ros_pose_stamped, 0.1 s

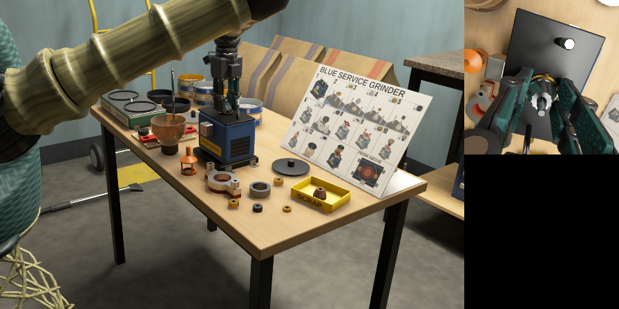R 741 -93 179, 0 -1 -100, 99 -15 0, 33. Base. Camera -153 -1059 611, 63 66 -41, 73 -68 2
pose: {position: {x: 0.7414, y: -0.0934, z: 0.1787}, orientation: {x: 0.760, y: 0.650, z: -0.001, w: 0.003}}
gripper: {position: 0.0331}
base: {forward: 0.0000, left: 0.0000, turn_left: 0.000}

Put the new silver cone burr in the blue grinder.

pose: {position: {x: 0.7419, y: -0.0927, z: 0.1784}, orientation: {x: 0.760, y: 0.650, z: -0.001, w: 0.003}}
gripper: {position: 0.0502}
base: {forward: 0.0000, left: 0.0001, turn_left: 0.000}
